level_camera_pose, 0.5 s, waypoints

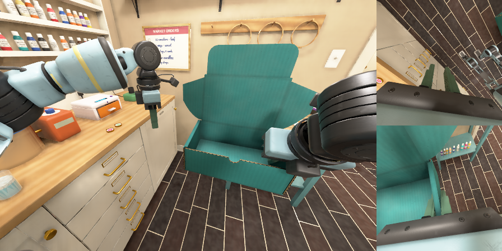R 217 227 226, 18 82 55, 95 0 -31, 9. L -121 216 393, -2 100 0, 32 0 -95, 24. Base. Head 18 30. Camera 1238, 0 50 87, 100 0 0
R554557307518582555595500469009 L470554348498600500532500405024 B500500500 E500500

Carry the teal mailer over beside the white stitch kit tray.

R554557306517582555595500469000 B617499499
